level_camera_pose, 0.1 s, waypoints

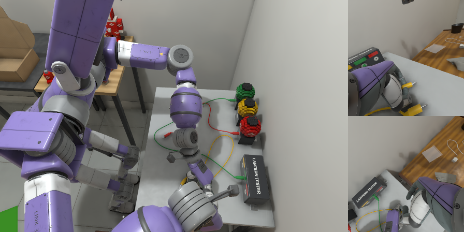R 90 622 164, 14 68 72, 25 68 -69, 9, tips 18 29 106, 18 64 107, 7 43 74, -10 40 66. L 63 829 244, -19 94 -27, -81 0 59, 0, tips 18 -35 105, 19 -57 106, 7 -43 72, -10 -40 64. Base. Camera 823, -2 81 58, 100 2 0
R523656291514568572525568431009t500500500i500500500m500500500r500500500 L516707311481594473419500559000t500500500i500500500m500500500r500500500 B500500500

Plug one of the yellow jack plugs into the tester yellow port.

R523656291514568572525568431010i499500501 L516707311481594473419500558000t501491496i502509496m500500496r500500497 B501501500
